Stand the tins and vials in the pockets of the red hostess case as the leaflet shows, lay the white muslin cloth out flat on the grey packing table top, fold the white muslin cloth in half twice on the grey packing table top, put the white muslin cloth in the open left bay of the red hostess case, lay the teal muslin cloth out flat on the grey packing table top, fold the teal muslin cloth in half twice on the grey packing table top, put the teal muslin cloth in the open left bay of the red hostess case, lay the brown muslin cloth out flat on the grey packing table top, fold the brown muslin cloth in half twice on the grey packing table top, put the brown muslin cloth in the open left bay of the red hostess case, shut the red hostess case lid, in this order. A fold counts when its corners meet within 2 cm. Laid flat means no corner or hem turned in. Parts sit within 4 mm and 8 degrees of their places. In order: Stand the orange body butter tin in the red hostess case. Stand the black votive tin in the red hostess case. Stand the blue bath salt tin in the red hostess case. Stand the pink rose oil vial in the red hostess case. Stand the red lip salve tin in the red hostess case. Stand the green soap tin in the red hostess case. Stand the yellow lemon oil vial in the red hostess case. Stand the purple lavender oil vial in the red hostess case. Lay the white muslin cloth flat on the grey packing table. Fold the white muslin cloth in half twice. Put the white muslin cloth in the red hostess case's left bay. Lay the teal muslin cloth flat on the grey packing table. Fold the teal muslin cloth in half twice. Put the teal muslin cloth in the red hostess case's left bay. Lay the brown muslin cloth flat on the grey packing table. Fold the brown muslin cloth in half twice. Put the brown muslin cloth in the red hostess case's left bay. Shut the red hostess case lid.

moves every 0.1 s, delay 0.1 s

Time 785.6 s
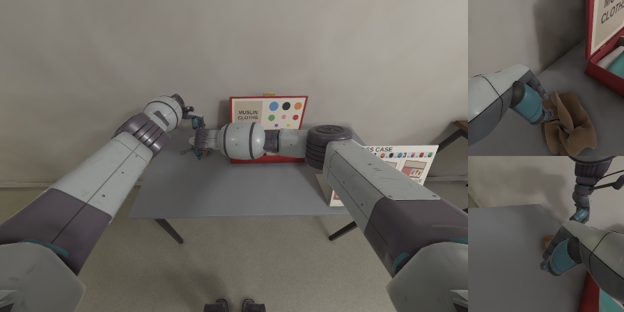C548 R456665401495600504457494590000t521545654i524572655m509554593e576584337 L453667454518594471465478409013t521466653i524419655m509445593e438578340 E500548

L498501499504501500500
L497499499504501500500
L496498498503500500500e480518488
L497498498503500500500
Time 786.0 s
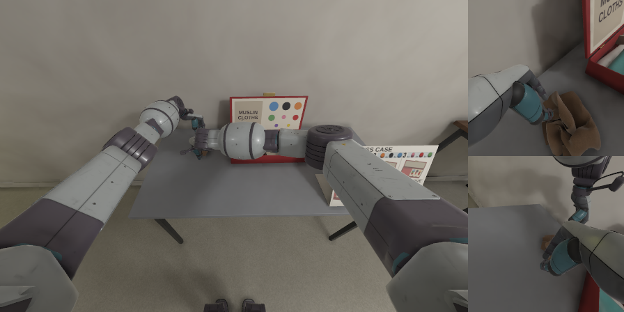C548 R456665401495600504457494590000t521545654i524572655m509554593e576584337 L452668454517595475463483409013t521466653i524419655m509445593e427587335 E500548

L498499499
hold
hold
hold
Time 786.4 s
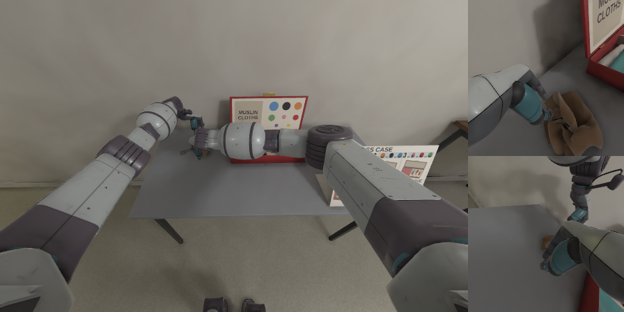C548 R456665401495600504457494590000t521545654i524572655m509554593e576583337 L451666454517596479463486408013t521466653i524419655m509445593e423591332 E500548

hold
L500499500
hold
R502500500 L502501499 B500501500
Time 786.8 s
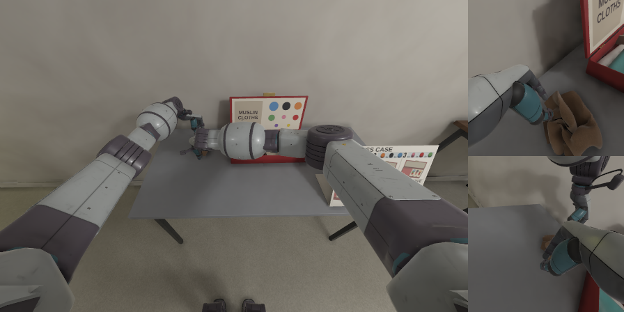C548 R456665401495600504457494590000t521545654i524572655m509554593e576584337 L451667454517596478463486408013t521466653i524419655m509445593e423591332 E500548

R503500499 L503501499 B500502500
R503500499 L503500500 B501504500
R503500499 L504499500 B501505500
R505501500 L505500500 B501505500
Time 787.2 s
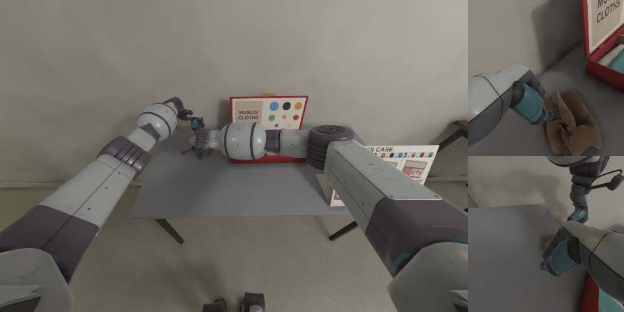C548 R457665400495600504457494590000t521545654i524572655m509554593e577584337 L452667453517596478463486408013t521466653i524419655m509445593e422591332 E500548

R507501500 L506501499 B501506500
R508500499 L507500499 B501507500
R508499499 L508499499 B501508500
R508500498 L508500498 B501509500
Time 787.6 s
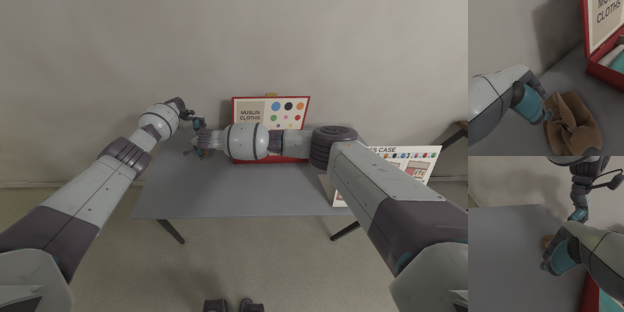C548 R460665400495600504457494590000t521545654i524572655m509554593e580584336 L455667453517596478463486408013t521466653i524419655m509445593e423592331 E500548

R509501498 L509500498 B501510500
R510501499 L510500499 B502510500
R512500499 L512500499 B502511500
R513500498e511496499 L513500498 B502512500
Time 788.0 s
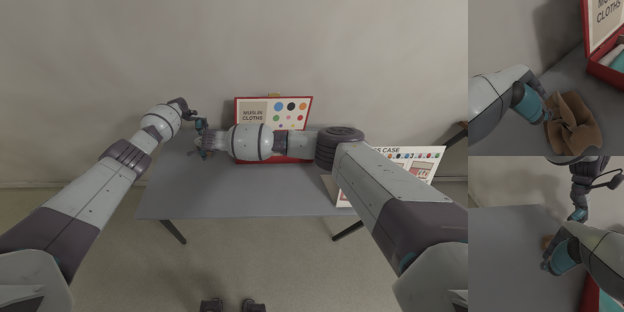C548 R464665399495600504457494590000t521545654i524572655m509554593e584584336 L459667452517596478463486408013t521466653i524419655m509445593e423593331 E500548

R513501498 L512500497 B502513500
R513500498 L512500497 B502513500
R513500497 L513500498 B502514500
R514500498 L515501498 B502515500
